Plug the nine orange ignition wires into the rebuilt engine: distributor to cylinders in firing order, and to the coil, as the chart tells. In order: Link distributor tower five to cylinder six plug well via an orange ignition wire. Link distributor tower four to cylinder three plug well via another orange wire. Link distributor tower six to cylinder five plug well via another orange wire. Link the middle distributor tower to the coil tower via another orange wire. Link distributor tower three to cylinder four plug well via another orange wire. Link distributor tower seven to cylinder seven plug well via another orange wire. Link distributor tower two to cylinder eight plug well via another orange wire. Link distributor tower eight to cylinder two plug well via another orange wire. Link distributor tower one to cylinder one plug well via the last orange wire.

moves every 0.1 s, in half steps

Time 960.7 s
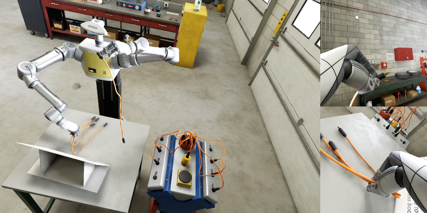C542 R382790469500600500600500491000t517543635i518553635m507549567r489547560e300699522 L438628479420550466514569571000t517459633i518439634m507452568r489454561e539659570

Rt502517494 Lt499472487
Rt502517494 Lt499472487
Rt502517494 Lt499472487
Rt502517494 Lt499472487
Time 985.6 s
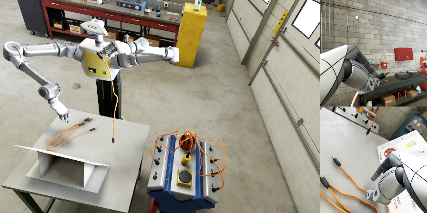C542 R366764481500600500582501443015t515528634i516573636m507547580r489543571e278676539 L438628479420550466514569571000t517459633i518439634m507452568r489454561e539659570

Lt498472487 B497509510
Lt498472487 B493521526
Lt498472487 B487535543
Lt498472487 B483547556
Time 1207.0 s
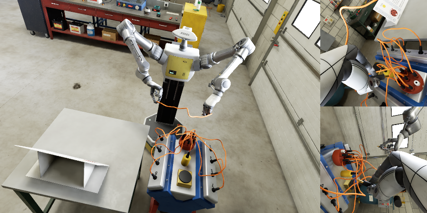C542 R521719505510570429599485499000t517539634i519559635m507548568r489546560e452634596 L607719487507599489568503573000t517459633i517438634m507452568r489454560e666626574

R507498502509502494500t501533484 L522506507496500501500t501469485e541528498
R513498501515504488500t501533484 L544512509494500502500t501469485e573550504
R518500499524504481500t501533484 L565520512493500504500t501469485e598568512
R520500499529504476500t501533484 L580524514491500504500t501469485e609582523
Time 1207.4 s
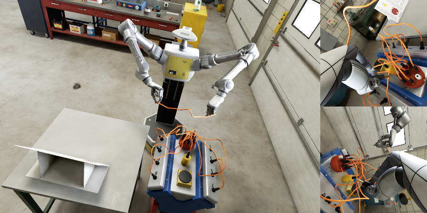C542 R524719506516578439597475494000t517539634i519559635m507548568r489546560e455632594 L617722489506599485568507573000t517459633i517438634m507452568r489454560e680635576

R521500501531506475500t501533484 L585524515488500503500t501469485e601584532
R519502501531506475500t501533484 L583524516488502503500t504468484i506531484e591582538
R516502500529506476500t501533484 L579524517488502503500t504468484e579576543
R516502500531506475500t501533484 L580524514488500503500t504468484e568570546
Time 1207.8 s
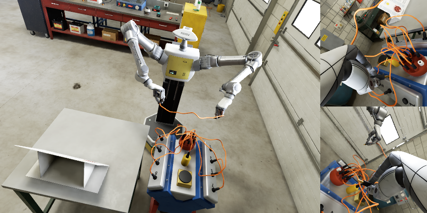C542 R528720506528586457591462483000t517539634i519559635m507548568r489546560e460632589 L635727491504597476568515572000t517459633i518439634m507452568r489454560e701652585

R518502499531506475500t501533484 L578524515488500503500t504468485e558564549
R518502499531506475500t501533484e507520469 L580524514488500503500t504468484e549556553
R516504500531506477500t501533484e499528471 L582524514488500503500t504468484e540546552
R516504500531506477500t501533484e503526470 L580526514488500503500t504467484e532536550
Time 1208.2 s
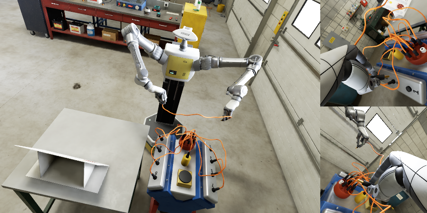C542 R533721506541588476583453469000t517539634i519559635m507548568r489546560e462635584 L652732494503595468568522570000t517459633i518439634m507452568r489454560e712664598

R515504500531506477500t501533484 L578528515488500503500t504467484e527530549
R516504500531506475500t501533484e501530471 L568536509488500503500t504467484e519528532
R516504500531506477500t501533484e495534472 L557546504489500505500t504467484
R512504499525506483500t501533484 L533544500490500503500t504467484
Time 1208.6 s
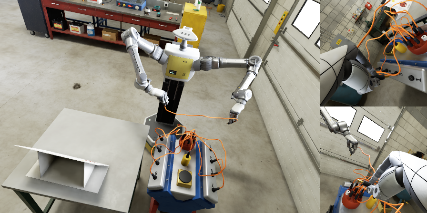C542 R538722507554584494574450455000t517539634i519559635m507548568r489546560e462640579 L665741495501592460567529568000t517459633i518438634m507452568r489454561e716670606

R506502500515504488500t501533484 L513534503t504467484i506532483
R503500503510502491500t501533484 L501528504497502503500t504467484
R503500503511502493500t501533484 L499522502t504467484
R505500503509502494500t501533484 L501528502497500503500t504467484
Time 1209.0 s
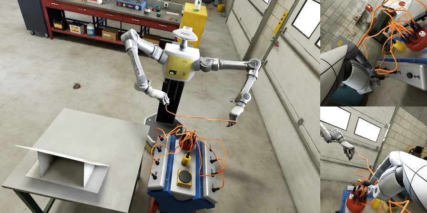C542 R539722507558581501570450449000t517539634i519559635m507548568r489546560e463642577 L666747494500591458568531566000t517459633i518438634m507452568r489454560e718676606

R505500503509502494500t502533484 L502526499t504467484
R505500503511502493500t502533484 L504532501496500501500t504467484
R507502502516504490500t502533484 L502536499494500502500t504467484
R508504500519504487500t502533484e498524484 L506546498492500502500t504467484
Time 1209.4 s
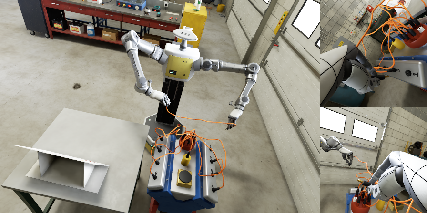C542 R541723507563577507566451443000t517539634i519559635m507548568r489546560e463644575 L667754494499589455568533565000t517459633i518438634m507452568r489454560e720686606

R509504502521504486500t502533484e492532484 L506552498493500504500t504467484
R513504501525504483500t502533484 L507564494490500503500t504467484
R515504500528506480500t502533484i505469483 L503574489488500503500t504467484
R516506500532506479500t502533484 L493576481486500504500t504467484
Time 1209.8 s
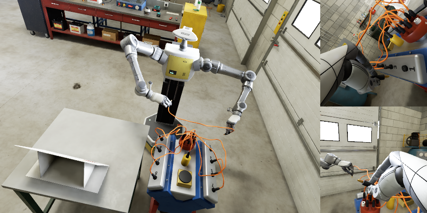C542 R545724507572566519558456432000t517539634i519559635m507548568r489546560e462650572 L668768491497586449568539563000t517459633i518439634m507452568r489454560e721706607

R519506501534506479500t502533484 L480570472486500504500t504467484
R519508501534506479500t502533484 L465556462486500504500t504467484
R517508504534506481500t502533484 L452542452488500503500t504467484
R517508504534506481500t502533484 L448534451488500501500t504467484
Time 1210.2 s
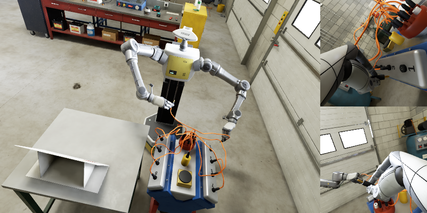C542 R550725507581549531550467420000t517539634i519559635m507548568r489546560e464655567 L661780481495581442567546559000t517459633i518439634m507452568r489454560e716729603

R517506504532506479500t502533484e495540483 L449530455490500501500t504467484
R517508504532506479500t502533484e494544483 L457530470492500502500t504467484
R517508504534506479500t502533484e499540482 L465526484494500502500t504467484
R519508503534504481500t502533484e507536480 L476518496t504467484
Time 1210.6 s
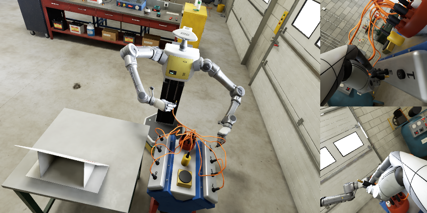C542 R554726508588528537543481412000t517539634i519559635m507548568r489546560e463662564 L653786475495578438567549556000t517459633i518439634m507452568r489454560e709742598

R522508505534504481500t502533484e508534481 L486512502t504467484
R520508505534506481500t502533484e508536481 Lt504467484
R520508505534506479500t502533484e508534483 Lt504467483
R520508505534504479500t502533484e508534483 Lt504466483
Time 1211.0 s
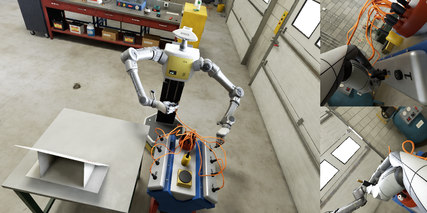C542 R558727508592509539539496408000t517539634i519559635m507548568r489546560e464669561 L652788475495578438566549556000t517460634i518438635m507452568r489454560e707745598

R520508505534504481500t502533484 Lt504466483
R520508505534504481500t502533484 Lt504466484
R520510507534504481500t502533484 L499498502t504466483
R520508507534504481500t502533484 Lt504465483
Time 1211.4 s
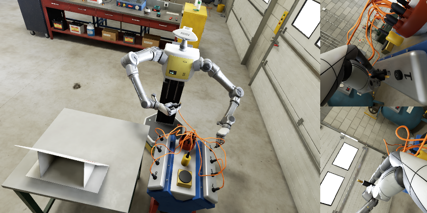C542 R564728509592484535538517409000t517539633i519559635m507548568r489546560e465675559 L652788475495578438566549556000t517461634i517437635m507452568r489454560e707745598

R520508507534504481500t502533484 Lt504465483
R520508505534504481500t503533484 Lt505464483i507534482
R518510506534504481500t503533484 Lt505464482
R518510506534504481500t503533484e510532489 Lt505464482
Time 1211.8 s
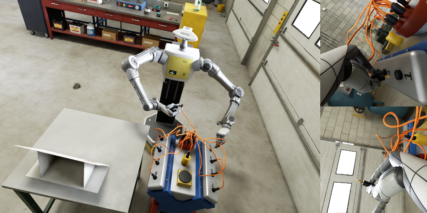C542 R568729509589464526539534414000t517539633i519559635m507548568r489546560e466681557 L652788475495578438566549556001t517461634i517437635m507452568r489454560e707745598

R518514506534504479500t503533484e512532489 Lt505463482
R518512506534504479500t503533484 Lt505463482
R518514506534504481500t503533484 Lt505463482
R518514506534504481500t503533484 Lt505463482
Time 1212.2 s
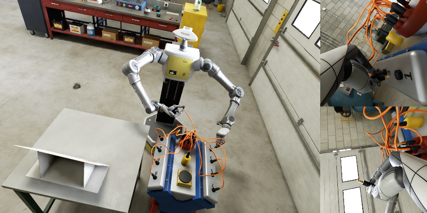C542 R572732509584447513543549424000t517539633i519559635m507548568r489546560e468688555 L652788475495578438566549556001t517461634i517437635m507452568r489454560e707745598

R516512504532504481500t503533484 Lt505463482
R509506504520502489500t503533484 Lt505463482
Rt503533484 Lt505463482
Rt503533484 Lt505463482
R499498502500500500500t503533484 Lt505463482
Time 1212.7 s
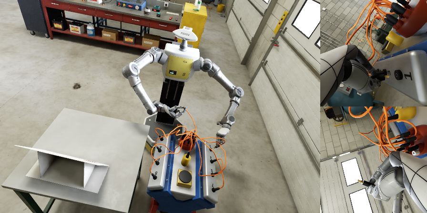C542 R574733509580440505545555430000t517539633i519559635m507548568r489546560e468693554 L652788475495578438566549556001t517461634i517437635m507452568r489454560e707745598

R499498502t503533484 Lt505463482
Rt503533484i505470483 Lt505463482
Rt503533484 L496496501t505463482
Rt503533484 Lt505463482
Rt503533484 Lt505463482
Rt503533484 Lt505463482
Rt503533484 Lt505463482
Rt503533484 Lt505463482
R501502504507500494500t503533484 Lt505463482
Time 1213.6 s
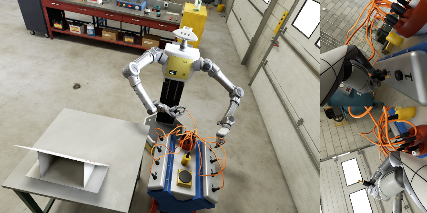C542 R574733509580440505545555430000t517539633i518559635m507548568r489546560e468693554 L652787475495578438566549556001t517461634i517437635m507452568r489454560e707745597

R509510504521502486500t503533484 Lt505463482
R515516502530502482500t504533484 Lt505463482
R515518502534502481500t504533484e516530492 Lt505463482
R515518502534502479500t504533484 Lt505463482
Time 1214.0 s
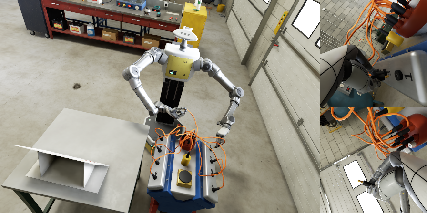C542 R576736508573432492551562440000t517539633i518559635m507548568r489546560e470698554 L652788475495578438566549556001t517461634i517437635m507452568r489454560e707745597

R516516504534504479500t504533484 Lt505463482
R515516502534504479500t504533484 Lt505463482
R515516502534502479500t504533484 Lt505463482
R516516504534502479500t504533484 Lt505463482
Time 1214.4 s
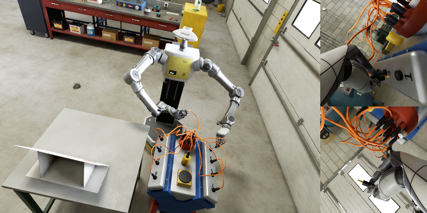C542 R579739507563427475558566453000t517539633i518559635m507548568r489546560e471706553 L652787475495578438566549556001t517461634i517437635m507452568r489454560e707745597

R516514504534502479500t504533484 Lt505463482
R516516504534502479500t504533484e514532498 Lt505463482
R515514502534502479500t504533484e516530498 Lt505463482
R515514502534502479500t504533484e514528498 Lt505463482
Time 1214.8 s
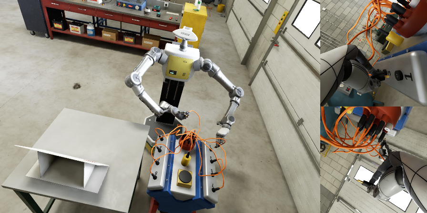C542 R582743506550427453569566471000t517539633i518559635m507548568r489546560e473713553 L652787475495578438566549556001t517461634i517437635m507452568r489454560e707745597

R515514502534502479500t504533484e511532501 Lt505463482
R517512502534502479500t504533484e515530500 Lt505463482
R515512502531502477500t504533484e515528500 Lt505463482
R515514502531504477500t504533484 Lt505463482
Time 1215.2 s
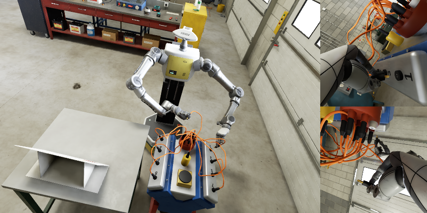C542 R586746506539434436578560485000t517539633i518559635m507548568r489546560e476719554 L652787475495578438566549556001t517461634i517437635m507452568r489454560e707745597

R517512502531504477500t504533484 Lt505463482
R515512502533502477500t504533484 Lt505463482
R515510502533502477500t504533484 Lt505463482
R515510502533502477500t504533484e513524503 Lt505463482
